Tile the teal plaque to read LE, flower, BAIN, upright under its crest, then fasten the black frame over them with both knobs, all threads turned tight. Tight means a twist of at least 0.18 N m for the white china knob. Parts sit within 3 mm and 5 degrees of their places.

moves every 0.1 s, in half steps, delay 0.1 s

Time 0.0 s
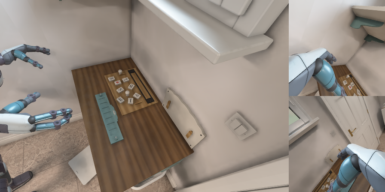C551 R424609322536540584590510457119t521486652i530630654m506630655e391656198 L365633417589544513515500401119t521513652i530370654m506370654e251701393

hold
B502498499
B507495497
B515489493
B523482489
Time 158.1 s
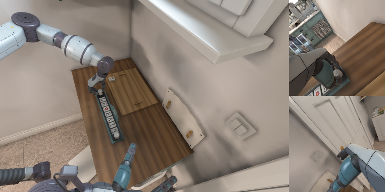C551 R513609273553540575578510439119t521486652i530630654m506630655e454656160 L437697414519598504595480523024t522464653i533419654m508419653e352601438

L500502500503522501500
hold
hold
Lt500485496i499509498m500506498
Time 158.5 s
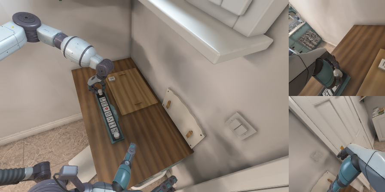C551 R513609273553540575578510439119t521486652i530630654m506630655e454656160 L437697414519598501598481500024t522464653i533419654m508419653e353601438

Lt500497499i500502499m500501499
Lt500501500i500499500m500499500
hold
Li500499500m500499500
Lt500501500i500499500m500499500
L500500500500492500500i500499500m500498500
L497500499499470498500i499499500e488498503
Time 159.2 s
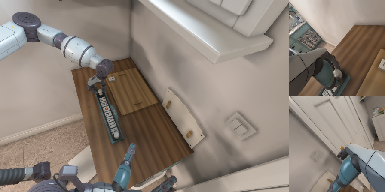C551 R513609273553540575578510439119t521486652i530630654m506630655e454656160 L437697414519598501598481501029t522466653i534417654m508417653e353601438

L496500498500444496500
L496500498500414496500m500501500e475504506
L498500497499394498500
L502498499499384498500e463508508
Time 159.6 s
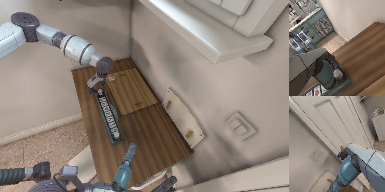C551 R513610273553540575578510439119t521486652i530630654m506630655e453656160 L436697414519598510588479543031t521468653i533416654m508416653e351602438

L503500498500382500500t501498499m500501500
L502500499500382500500e445504510
L503498498499382498500
L503498501499382498500t501498500e428498508
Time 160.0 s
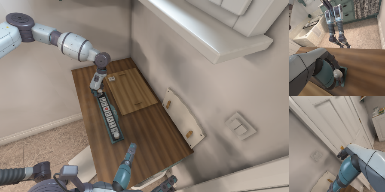C551 R513609273553540575578510439119t521486652i530630654m506630655e454656160 L436697414505598521529478593030t521467652i533416654m508417653e343603440

L503500501499384498500t501498500
L503498501499390498500e430494505
L503500501500396496500t501498500
L504498502500404496500
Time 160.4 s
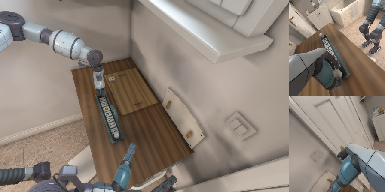C551 R513610273553540575578510439119t521486652i530630654m506630655e454656160 L436697414489598519454478586030t522467652i533416654m508417654e330603441

L501500502501410497500e451494499
L501500502501416497500
L501500502501420497500
L499500503501420497500e471494499
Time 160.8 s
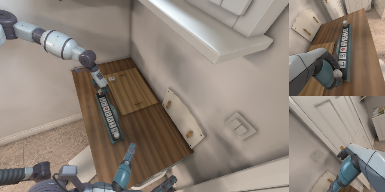C551 R513609273553540575578510439119t521486652i530630654m506630655e453656160 L437696414481598509413479544030t522466653i533416654m508417654e320602441

L501500502502420499500e478504499
L502498503502420499500e478522499
L500500504502418499500e485540498
L499498505502416499500e489544497
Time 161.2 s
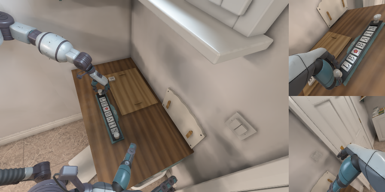C551 R513610273553540575578510439119t521486652i530630654m506630655e454656160 L437696414479598497403479491029t522466653i533416654m508417654e316603441

L498500504503412501500m500502500
L498500504503408501500i501500500m500501500
L499500503504400500500t501500500
L499498503503394501500t500501500m500501499
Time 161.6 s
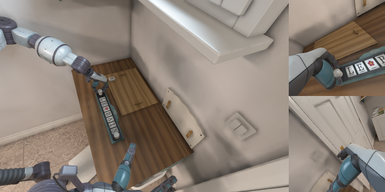C551 R513609273553540575578510439119t521486652i530630654m506630655e453656160 L436697414485598485426478436029t522466653i534416655m508417654e316610440

L497498502503388501500i500501500e567512499
L497498502504384502500
L496500500504382502500t500499500m500499500e580512496
L497500499502384503500t499501500m501498501e579508495
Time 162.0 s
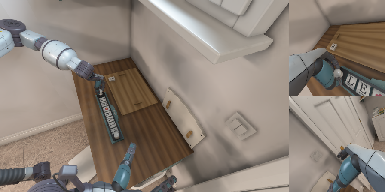C551 R513609273553540575578510439119t521486652i530630654m506630655e454656160 L436696414500598478493478403030t522467653i534416655m508418653e326612441

L497500499502398503500i500504500m501501501
L498498501502418503500i500505500m500503501
L497500499502448503500i500502500
Lt500501501i500499500m500504501
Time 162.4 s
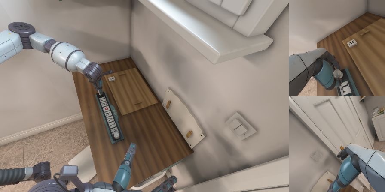C551 R513610273553540575578510439119t521486652i530630654m506630655e454656160 L436696414513598482554478419029t521469653i534420655m509419654e338615440

L500500500501514502500t501499500i500502500m500501500
L503500501501542502500t501489498i499507498m500504498e488488503
L503500501500574500500t502483496i499510498m500506497
L505500501497598499500
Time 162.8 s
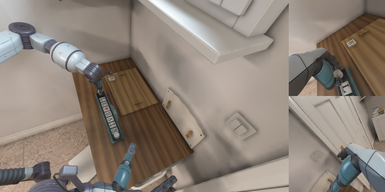C551 R513609273553540575578510439119t521486652i530630654m506630655e454656160 L436697414509598481543479412026t521467653i534420655m509421654e339615440

L504498500497614499500t502484496i498510497m500507497e430482507
L504500500499616498500t502481495i498511497m499509497
L503500498499616498500t502479494i498512496m499510496e429480503
L502500496499614498500t503477493i498513496
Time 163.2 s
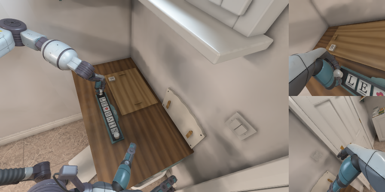C551 R513609273553540575578510439119t521486652i530630654m506630655e453656160 L436697414493598481469479407025t521466653i534421655m509421654e327612441

L502500496496608498500
L500500496496600498500
L500500496496594498500e464488498
L500500496497588499500
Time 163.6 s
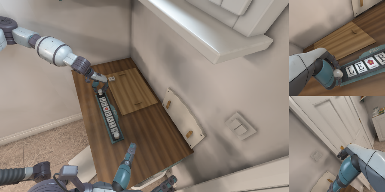C551 R513609273553540575578510439119t521486652i530630654m506630655e453656160 L437697414481598492411480459024t521465652i534420655m508421654e315609440

L500500496497586499500
L498500497496584500500
L497500495496582500500
L497500495498580501500
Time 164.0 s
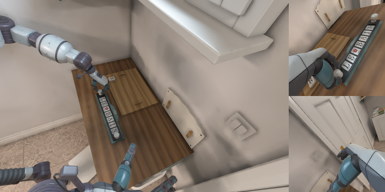C551 R513610273553540575578510439119t521486652i530630654m506630655e453656160 L437697414480598502402480509024t521465652i534420655m508421654e314608440

L497500495498580501500e524498502
L495500496498584501500
L495500496498586504500
L495500496499592503500
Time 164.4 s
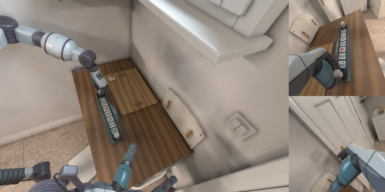C551 R513610273553540575578510439119t521486652i530630654m506630655e453656160 L437697414486598513423480561024t521465652i534420655m508421654e318608441

L493500497499600503500e557502501
L495498499499606503500
L493498500499612503500
L493498500501616502500e571506494
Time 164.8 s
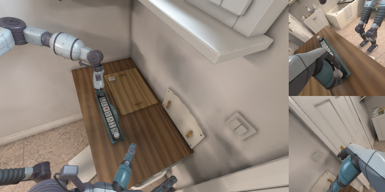C551 R513610273553540575578510439119t521486652i530630654m506630655e454656160 L437697414497598520480480596024t520465652i534420655m508421654e328610441

L494498501501618502500
L494498501502618503500e568496492
L495498503501616502500
L495498503501616502500e547492493
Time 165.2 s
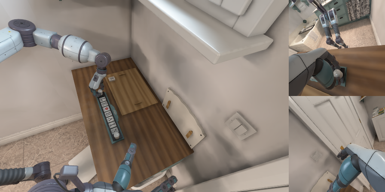C551 R513610273553540575578510439119t521486652i530630654m506630655e454656160 L436697414513598516557479580024t520465652i534421655m508421654e341611440

L496498505503616501500
L496498505503606501500e527488495
L498498504503586501500
L498498504500556500500
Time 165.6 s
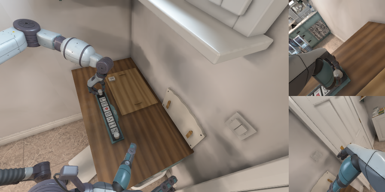C551 R513610273553540575578510439119t521486652i530630654m506630655e454656160 L436697414521598503596479518024t520466653i534421655m508421654e348610439

L499498503500526500500
hold
L498498501502500499500
hold
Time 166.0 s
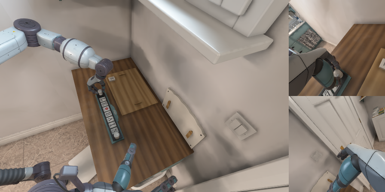C551 R513610273553540575578510439119t521486652i530630654m506630655e453656160 L436697414521598499598479500024t520466653i534421655m508422654e349609438

hold
Lt503483496i498510497m500507498
Lt501494499i499503499m500502499
Lt500501500i500499500m500499500
hold
Li500499500m500499500
Lt501500500i500499500m500499500
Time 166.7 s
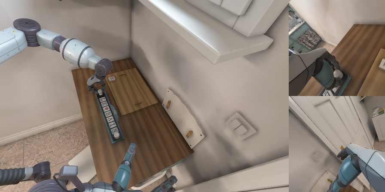C551 R513609273553540575578510439119t521486652i530630654m506630655e454656160 L436697414521598500598479500028t520468653i534420655m508420654e349609438

Lt501501500i500497500m500497500
hold
hold
hold
L502500499500496500500
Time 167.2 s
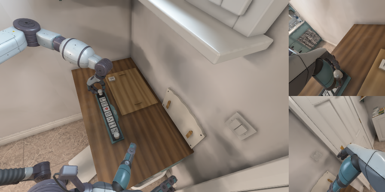C551 R513609273553540575578510439119t521486652i530630654m506630655e454656160 L436697414521598500598479500032t521470653i534417655m508417654e349609438

L501500497500474500500i500499500m500499500
L501500497500448500500t500499500e500502500
L501500497500418500500i500499500m501499500
L502498499500398500500t501499500m501499500
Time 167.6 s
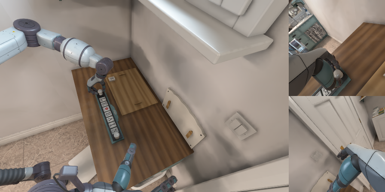C551 R513610273553540575578510439119t521486652i530630654m506630655e454656160 L436697414520598505595479523033t521469653i534416655m508416654e349609438

L501500497500386500500e468508505
L502500499500382500500
L503500498499382498500e449498508
L503500498499382498500
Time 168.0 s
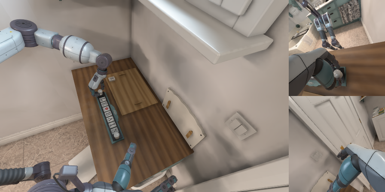C551 R513609273553540575578510439119t521486652i530630654m506630655e453656160 L436696414510598518550479584033t521469653i534416655m509416654e343611439

L504500500499382498500
L503500501499384498500e427494507
L503500501499388498500
L504498502501392497500
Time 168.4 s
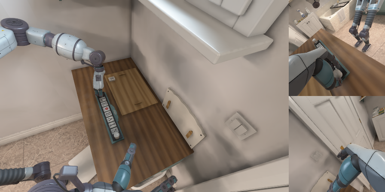C551 R513610273553540575578510439119t521486652i530630654m506630655e453656160 L436697414494598520474479594033t521469653i534416655m509416654e331610441

L504500502501398497500
L501500502501406497500e446486500
L501500502501412497500
L502500503501416497500
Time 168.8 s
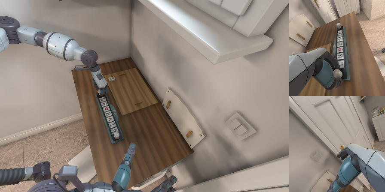C551 R513609273553540575578510439119t521486652i530630654m506630655e454656160 L436696414482598512420478556033t521469653i534416655m509415654e320609441

L501502502501420497500
L499500503502420499500
L499500503502418499500
L499500503503416498500
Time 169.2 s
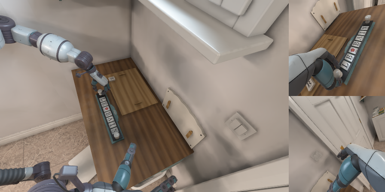C551 R513609273553540575578510439119t521486652i530630654m506630655e453656160 L436696414478598500402478504033t521469653i534416655m509415654e315608440

L499500503503416498500
L499500503502412499500
L498500504503408501500e529506501
L498500504503400501500
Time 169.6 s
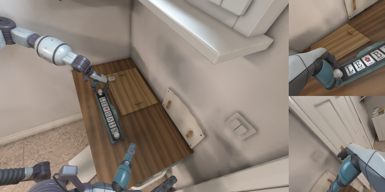C551 R513609273553540575578510439119t521486652i530630654m506630655e453656160 L437696414483598487418479447033t521469653i534416655m509415654e315610440

L497500502503394501500
L497500502503388501500e567512499
L497500499502386503500
L497498499502384503500
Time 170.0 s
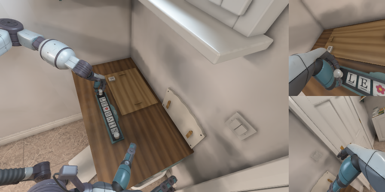C551 R513609273553540575578510439119t521486652i530630654m506630655e454656160 L436696414496598479475478406033t521469653i534416655m509415654e323612441

L495500499502384503500i500502500m500501500e578516493
L496500498502400503500t500496500i500505500m500504500
L497498499502422503500t500493500i500506500m500505500
L497500499502452503500t500496500i500506500m500505500
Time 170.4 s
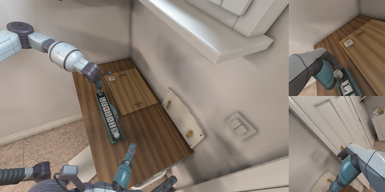C551 R513610273553540575578510439119t521486652i530630654m506630655e454656160 L436696414512597481546478414029t521467653i534419655m509418654e336614440

Lt501498500i500502500m500501500
L500502500499516503500t502488497i499506498m500504498
L502502499499546503500t503478493i498510496m499508496
L503502501500578500500t503474492i498513496m499510496e464484506
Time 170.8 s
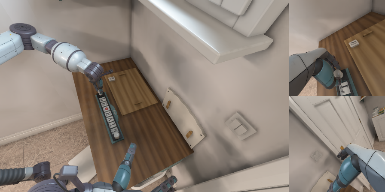C551 R513610273553540575578510439119t521486652i530630654m506630655e454656160 L436696414512598482551478417025t521466653i534420655m509420654e339616439

L504502502500600500500t502476492i498513496
L503502501499614498500t502475493i498514496m500511496
L503502501499618498500e428482504
L502502499499618498500
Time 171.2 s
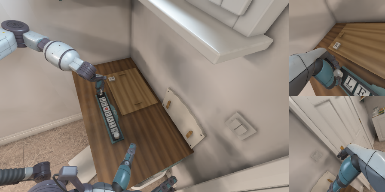C551 R513609273553540575578510439119t521486652i530630654m506630655e453656160 L436696414497598479487479403024t521464653i534420655m509421654e330613440

L502502499499616498500
L501502497499608498500
L501502497497600499500e455486499
L501504497497594499500
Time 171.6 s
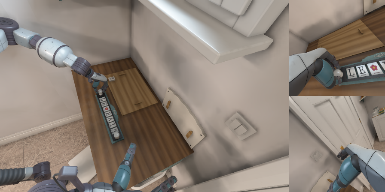C551 R513609273553540575578510439119t521486652i530630654m506630655e453656160 L437696414483598488423479440023t521464653i534420655m509420654e318611441

L501504497497590499500
L500502496499588498500
L498502497497586499500
L498504497497584499500e505492501
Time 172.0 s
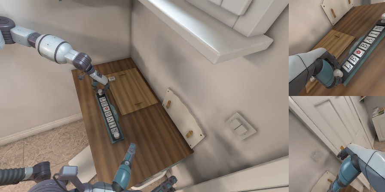C551 R513610273553540575578510439119t521486652i530630654m506630655e453656160 L437696414479598500402479496023t521464653i534420655m509420654e314609440

L498504497497584499500
L498502497497584499500
L496502498498586501500
L496502498498588501500
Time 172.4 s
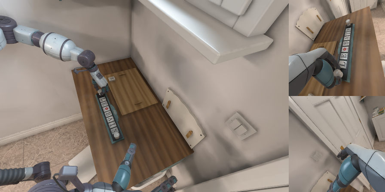C551 R513610273553540575578510439119t521486652i530630654m506630655e453656160 L437696414483598511416480550023t521464653i534420655m509420654e317608441

L496502498498594501500e549506501
L496502498498602501500
L495502499499608503500
L495502499499614503500e568508496
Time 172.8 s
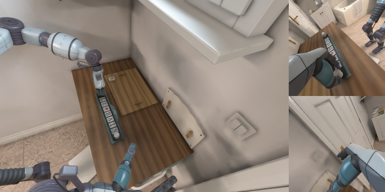C551 R513609273553540575578510439119t521486652i530630654m506630655e453656160 L437696414494598520466480592023t521464653i534420655m509420654e325610441

L493502500499616503500
L494502501499618503500e570502493
L494502501501616502500
L495502503501616502500e556494492
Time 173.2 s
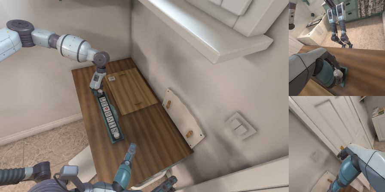C551 R513609273553540575578510439119t521486652i530630654m506630655e454656160 L437696414510598518543479588023t520464653i534421655m509420654e338612440

L495502503501616502500
L496502505502618503500e536488494
L498500504501604502500t504475492
L498500504501582502500
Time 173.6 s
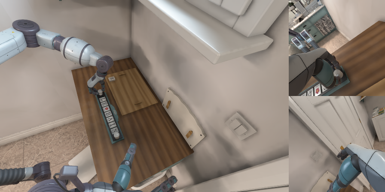C551 R513610273553540575578510439119t521486652i530630654m506630655e453656160 L436696414521598505593478530023t521464653i534421655m509421654e347611439

L498502504503550501500
L498500501503522501500
L498500501
hold
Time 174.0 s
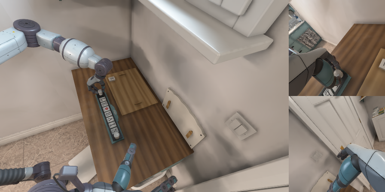C551 R513609273553540575578510439119t521486652i530630654m506630655e453656160 L436696414522598499598478500023t522465653i534421655m509421654e348610438

hold
Lt502483495i498509497m500506498
Lt500496499i500502499m500502499
Lt500501500i500499500m500499500
hold
Li500499500m500499500
Lt501500500i500499500m500499500
Lt500503500i500496500m500496500
Lm500495500
Lt500503500m500497500
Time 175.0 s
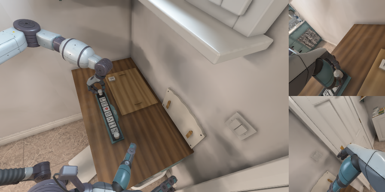C551 R513609273553540575578510439119t521486652i530630654m506630655e453656160 L436696414521598500598479501030t521468654i535418655m509418654e348610438

Lt501500500i500498500
L500500500500492500500t500499500i499499500
L502502499500470500500i499500500e500500500
L501502497500442500500
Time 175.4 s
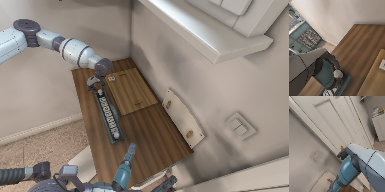C551 R513609273553540575578510439119t521486652i530630654m506630655e453656160 L436696414521598500598479502035t522470654i534415655m509415654e348610438

L502502496500414500500t500499500e489506502
L501502497500394500500
L501502497500384500500e468508505
L501500497500382500500
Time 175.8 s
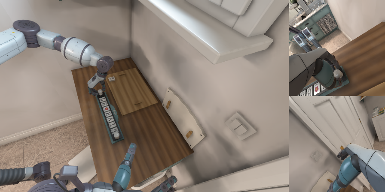C551 R513610273553540575578510439119t521486652i530630654m506630655e453656160 L436697414518598512583479552034t521469654i534415655m509415654e347611439

L503498498499384498500e449500508
L503500498499384498500
L504500500499382498500e434496507
L504500500499384498500
